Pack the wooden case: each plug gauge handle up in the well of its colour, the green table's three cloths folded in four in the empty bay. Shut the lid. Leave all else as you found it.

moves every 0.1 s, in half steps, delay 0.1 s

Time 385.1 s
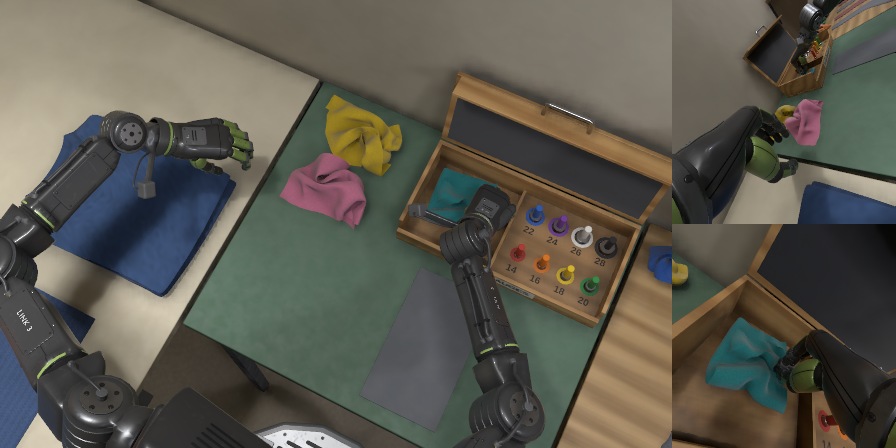C569 R546875393507599512552486584000t515546623i522550626m508549626r487547622l473549609e544820290 L432845405525597504404525486037t515479624i521427625m504427625r487427622l472425609e351801343

R503498505
R502498503
hold
hold
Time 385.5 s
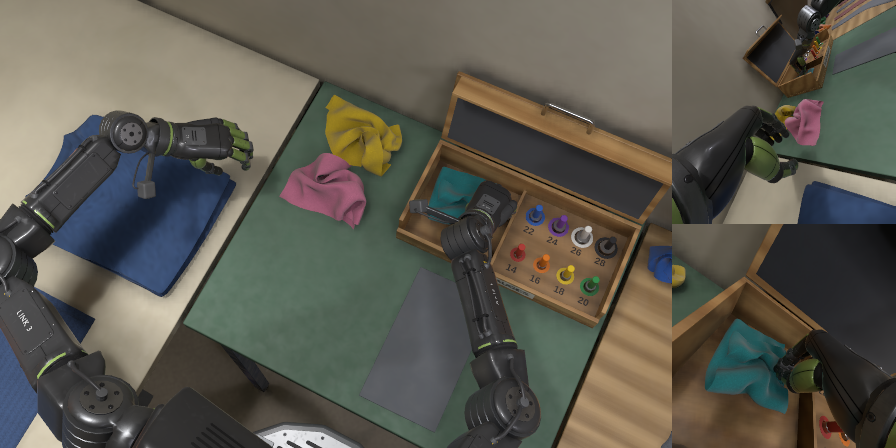C569 R547875394507599512552486584000t515546623i522550626m508549626r487547622l473549609e543820291 L432845405525597504404525486037t515479624i521427625m504427625r487427622l472425609e351801343

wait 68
R501498494
R499498491
R498498487
R497498485
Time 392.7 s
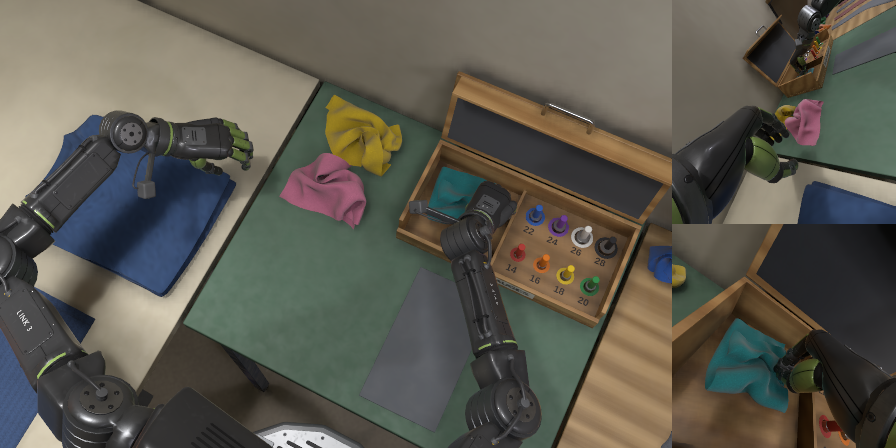C569 R546875394507599512552486584000t515546623i522550626m508549626r487547622l473549609e543820291 L432845405525597504404525486037t515479624i521427625m504427625r487427622l472425609e351801343

R497498485
R497498485
R495496486
R497496485
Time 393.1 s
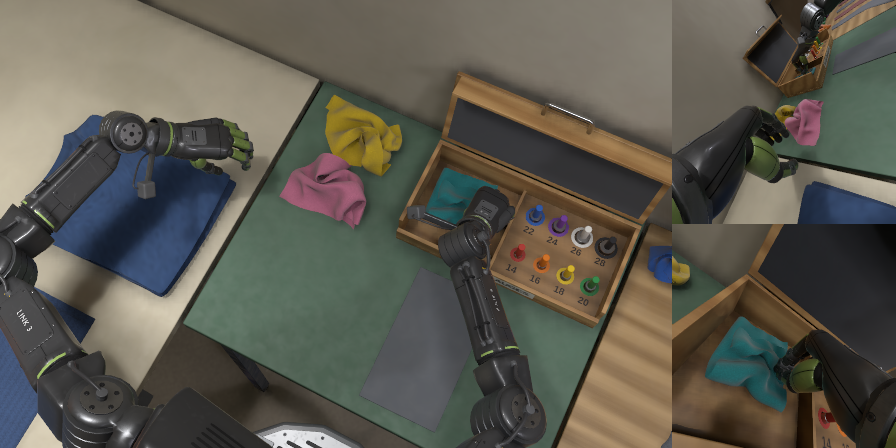C569 R545875391507599512552486584000t515546623i522550626m508549626r487547622l473549609e545821289 L432845405525597504404525486037t515479624i521427625m504427625r487427622l472425609e351801343

R497498485498500501500
R495498486
R498498489
R499498491
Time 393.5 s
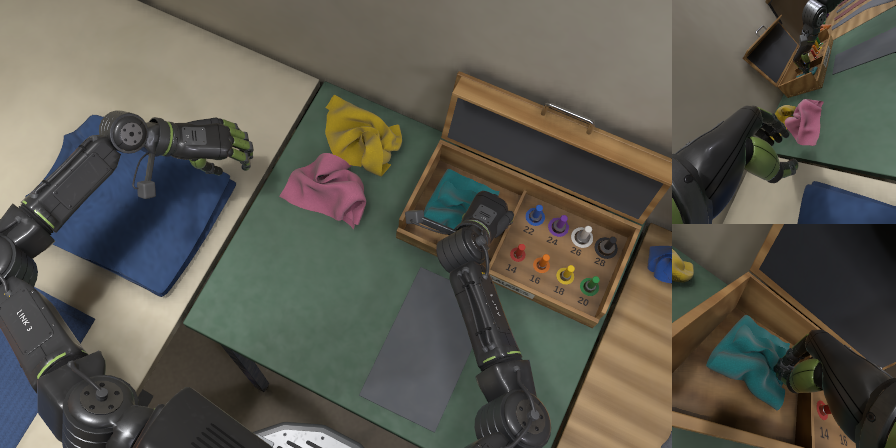C569 R545875389507599512552486585000t515546623i522550626m508549626r487547622l473549609e546822287 L432845405525597504404525486037t515479624i521427625m504427625r487427622l472425609e351801343

hold
hold
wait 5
R501496497
R501490497
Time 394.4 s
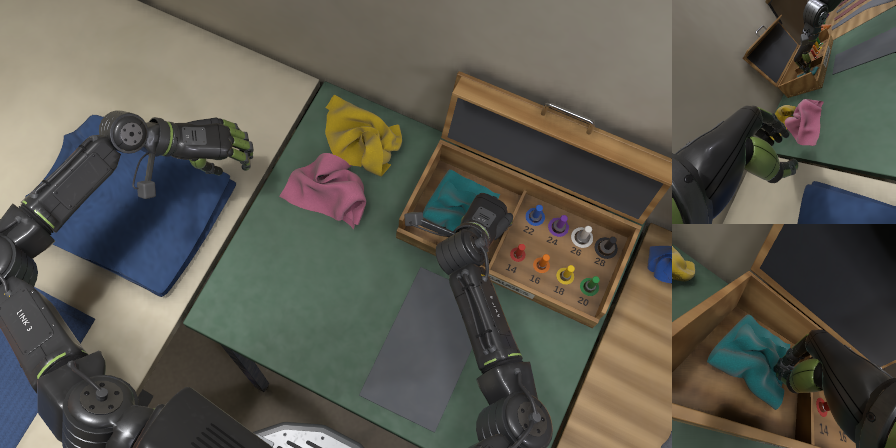C569 R544875388507599511552487585000t515546623i522550626m508549626r487547622l473549609e547822286 L432845405525597504404525486037t515479624i521427625m504427625r487427622l472425609e351801343

R502480499
R503470501
R504464499500498500500
R507460500500496500500
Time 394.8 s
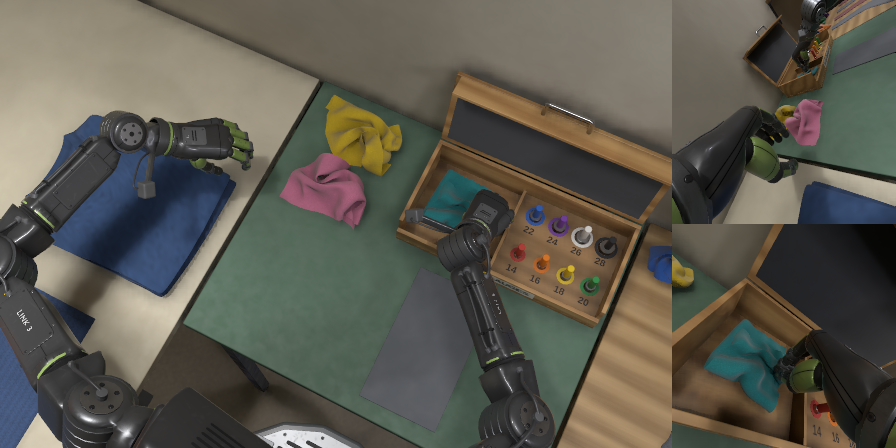C569 R545870388507599511552487585000t515546623i522550626m508549626r487547622l473549609e548821286 L432845405525597504404525486037t515479624i521427625m504427625r487427622l472425609e351801343

R509458499498494501500e514474503
R508458497498494501500
R509458496498494501500t502517492i498488494m497496496r500504500l500504500
R508462497498494501500
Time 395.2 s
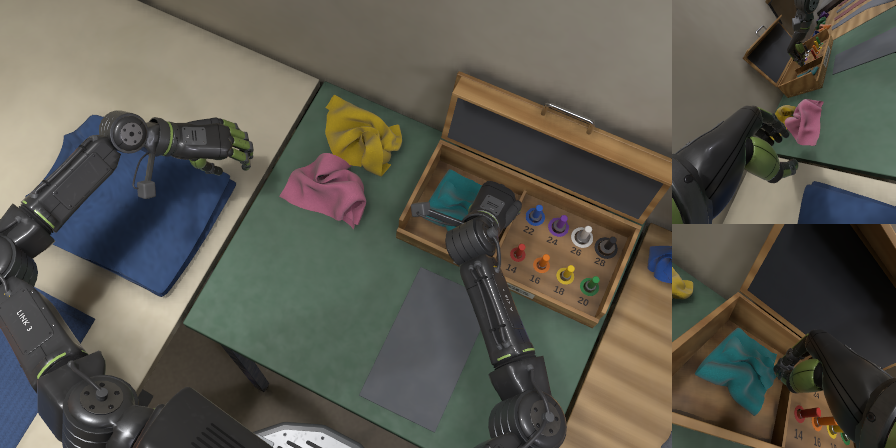C569 R546862388506599511548488587000t515546623i522550626m508549626r487547622l473549609e551816286 L432845405525597504404525486037t515479624i521427625m504427625r487427622l472425609e351801343

R508460497498494501500t503519492m497495496
R507468495498496501500t503522488i496486494m499493496r500501500
R505476497498498501500t502514493i497491496m500496498
R503488498t501503497i499495498m500499499
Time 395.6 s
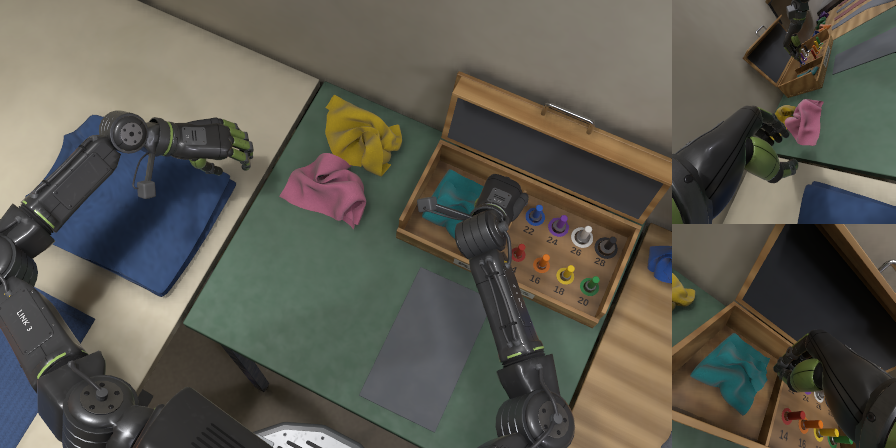C569 R548855388505599510545489589000t513548622i520552626m503550625r487551622l473553609e553813286 L432845405525597504404525486037t515479624i521427625m504427625r487427622l472425609e351801343

Rt502496500i502498499m500501500
R501498497t501496500i501499500
hold
Ri500499500
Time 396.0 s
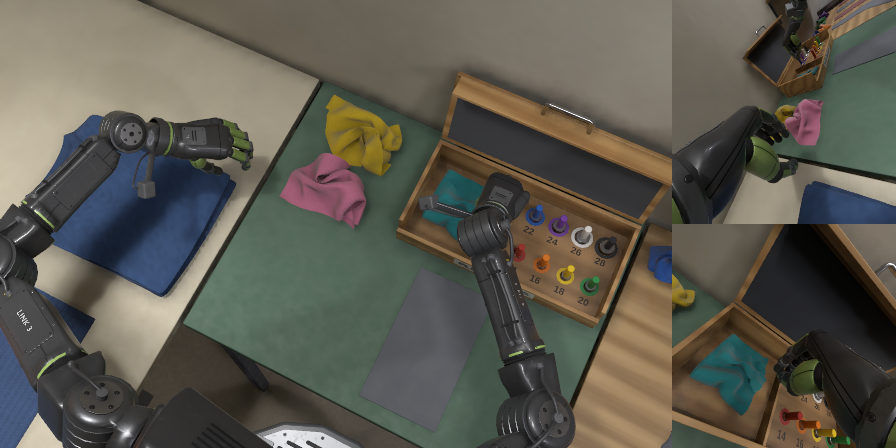C569 R548854388505599509545490589000t514545621i523552626m503551625r487551622l473553609e553812287 L432845405525597504404525486037t515479624i521427625m504427625r487427622l472425609e351801343

R499500496t500494501i500504501m500505501r500505500l499505501
R498504497498498501500t500484502i501513501m499511501r500514501l499512501
R498510497497498502500t500479502i500519501m500520501r500517500l500515500
R495514496497500502500t500483501i500517501m501515500r501511499
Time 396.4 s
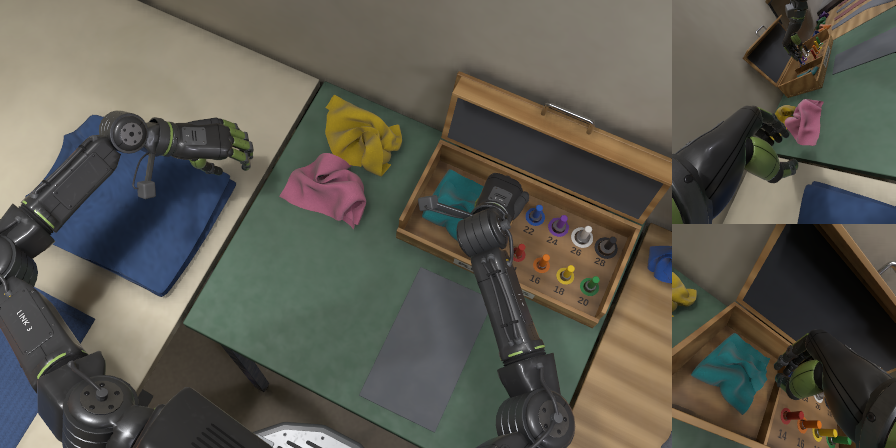C569 R547855388504600508544491589008t514535623i523558627m503558626r487559622l472561610e553812287 L432845405525597504404525486037t515479624i521427625m504427625r487427622l472425609e351801343

R492518496497500502500i499510499m501510499r500508499l501508499
R492518496495500503500t501497500i499503499l500506500
R491518497494500502500m500501500
R491518497494500502500
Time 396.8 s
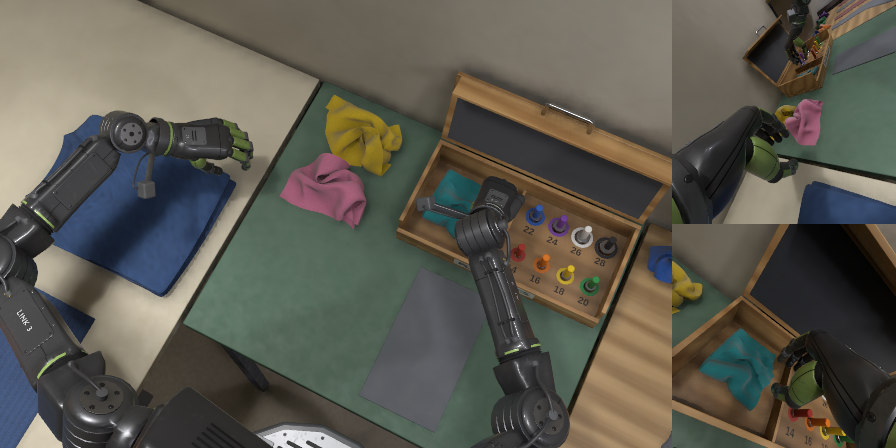C569 R546859388502600505544495589034t514522623i522571626m503571625r487570621l472572609e551813287 L432845405525597504404525486037t515479624i521427625m504427625r487427622l472425609e351801343

R493520497497500502500
R498520497498500501500t501501501i499499500
R498520497498500501500
R499522496i499499499
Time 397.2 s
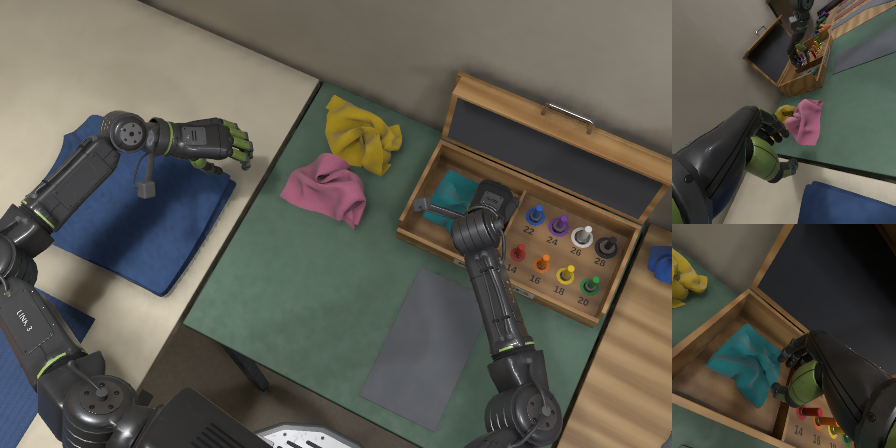C569 R544864388501600502544498590034t515522624i522571626m503571626r487571621l472573609e549815289 L432845405525597504404525486037t515479624i521427625m504427625r487427622l472425609e351801343

R501522497
R501520497
R501518497
R501516497
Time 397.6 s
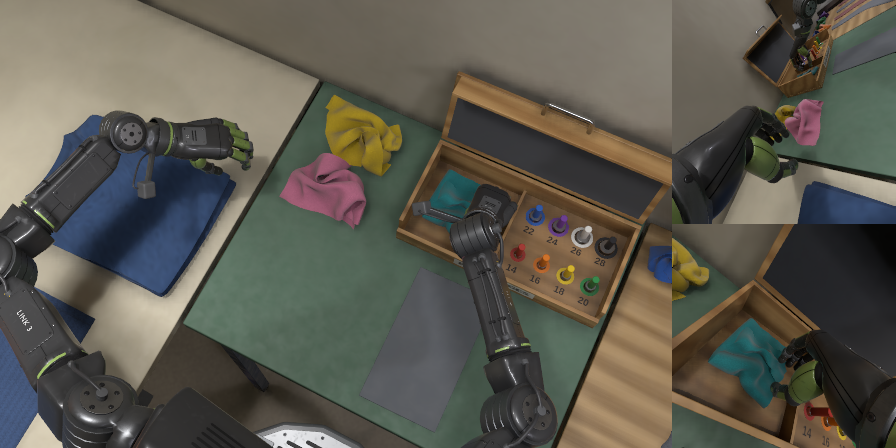C569 R544869388501600501544498590033t515523624i521570625m503571626r487571621l472573609e548817289 L432845405525597504404525486037t515479624i521427625m504427625r487427622l472425609e351801343

R501512497
R501508497
hold
hold
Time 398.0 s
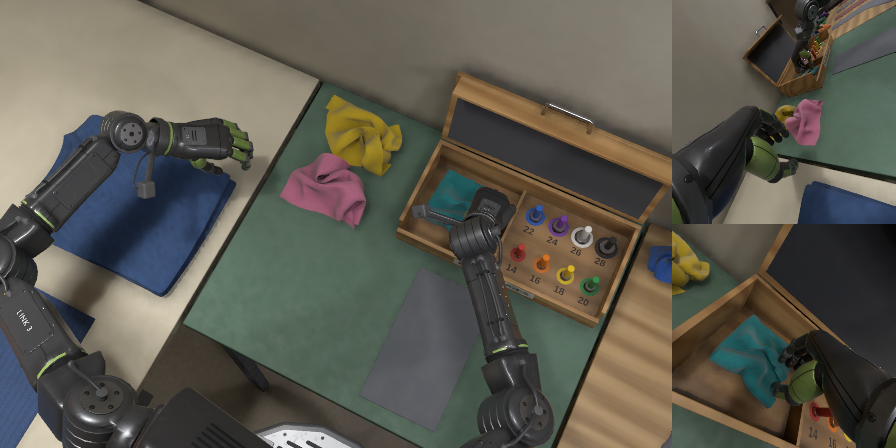C569 R544872388501600501544498590033t515523624i521570625m503571626r487571621l472573609e547818289 L432845405525597504404525486037t515479624i521427625m504427625r487427622l472425609e351801343

hold
R501498497
R501500497
R501502497
R501504497
R501506497
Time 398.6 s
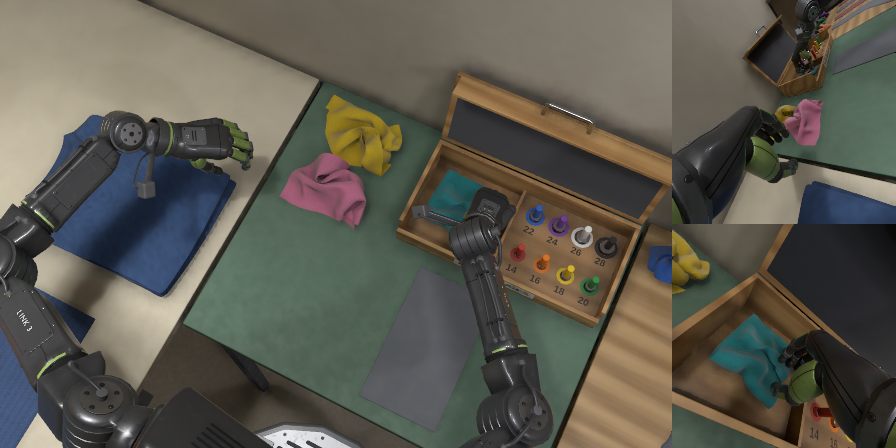C569 R544872388501600502544498590033t515523624i521570625m503571626r487571621l472573609e547819289 L432845405525597504404525486037t515479624i521427625m504427625r487427622l472425609e351801343

R501506497
R501506497
R501506497
R501506497
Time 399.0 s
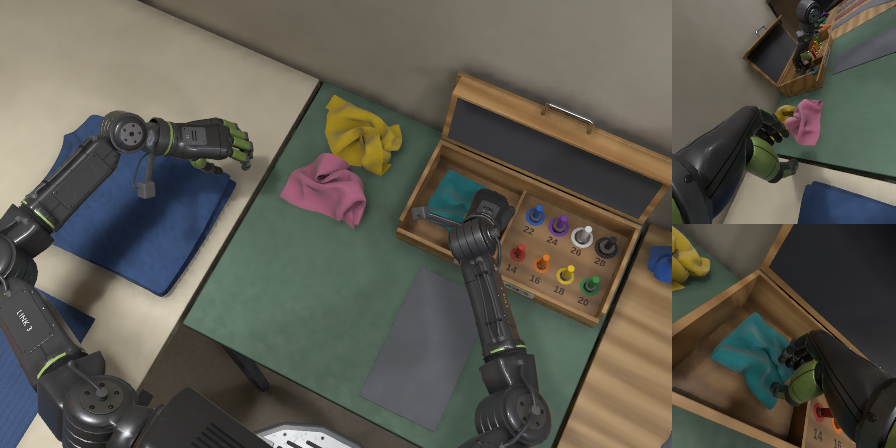C569 R544874388501600502544498590033t515523624i521570625m503571626r487571621l472573609e546819289 L432845405525597504404525486037t515479624i521427625m504427625r487427622l472425609e351801343

R501506497
R501506497
R501498497
hold
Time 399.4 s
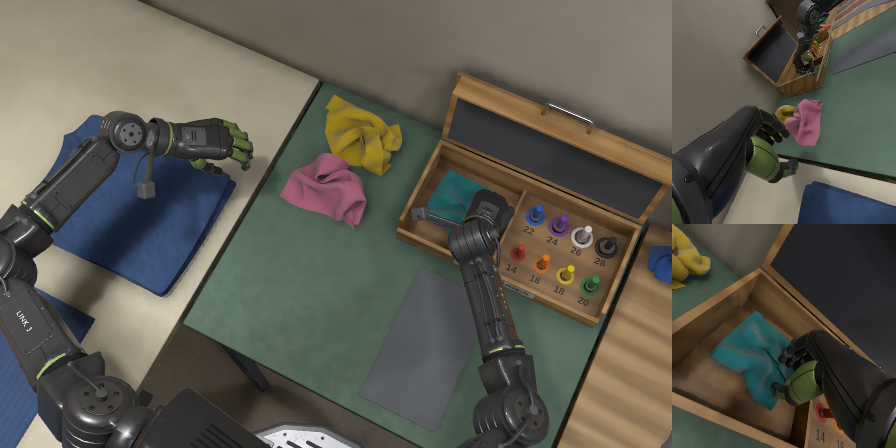C569 R544875388501600502544498590033t515523624i521570625m503571626r487571621l472573609e546820289 L432845405525597504404525486037t515479624i521427625m504427625r487427622l472425609e351801343

R502498496
hold
hold
hold
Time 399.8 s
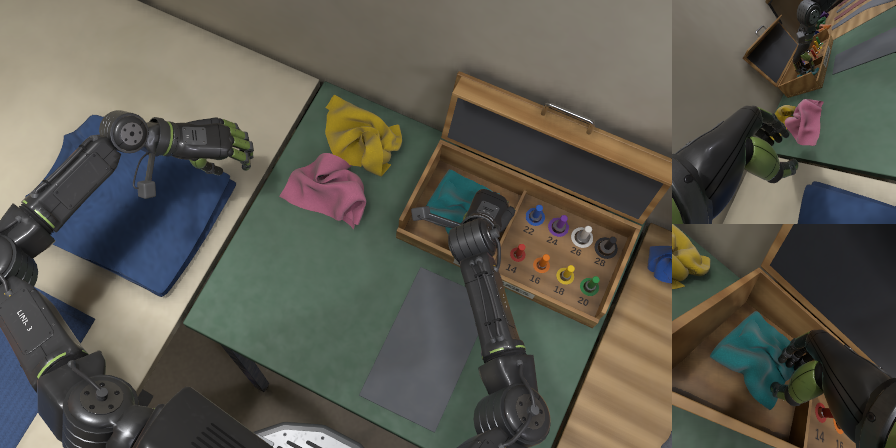C569 R544875388501600502544498590033t515523625i521570625m503571626r487571621l472573609e546820289 L432845405525597504404525486037t515479624i521427625m504427625r487427622l472425609e351801343

hold
R501500497
hold
R501502497
hold
hold
Rt500501499
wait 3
Rt500498500i500503500m501501499r500503500l500502500
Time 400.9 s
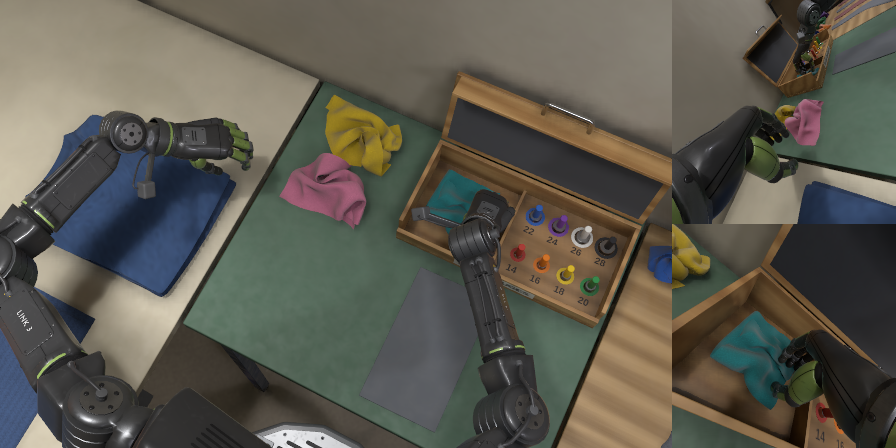C569 R544875388501600501544498590032t515523624i521570625m503571626r487571621l472573609e546820289 L432845405525597504404525486037t515479624i521427625m504427625r487427622l472425609e351801343

Rt500484501i500517500m501515499r500513500l500514500
R503500501t500477500i500524499m501520499r500518500l500518499
R504500502t500475500i500519500m500515500
R504502502t500481498i500506500
